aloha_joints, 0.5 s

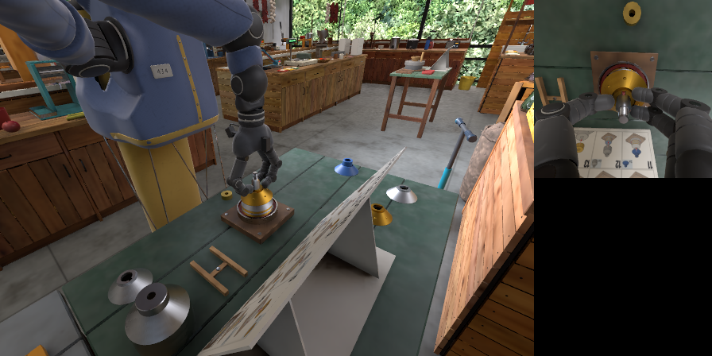R joints 115 35 -120 124 -67 10 90, 626 -148 102, -1 0 -100, 8 100 0, 24, tips 0 -24 159, 15 22 160, -15 22 160. Torso joints 628. Base. Camera 977 -547 452, -53 67 -52, 80 60 -3
[2.012, 0.603, -2.087, 2.156, -1.171, 0.167, 1.576, 0.15, 0.000, -0.024, 0.159, 0.015, 0.022, 0.160, -0.015, 0.022, 0.160, 0.628, 0.000, 0.000, 0.000]

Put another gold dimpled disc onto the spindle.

[1.994, 0.601, -2.091, 2.152, -1.165, 0.148, 1.574, 0.06, 0.000, -0.018, 0.156, 0.015, 0.017, 0.158, -0.015, 0.018, 0.158, 0.628, 0.000, 0.000, 0.000]
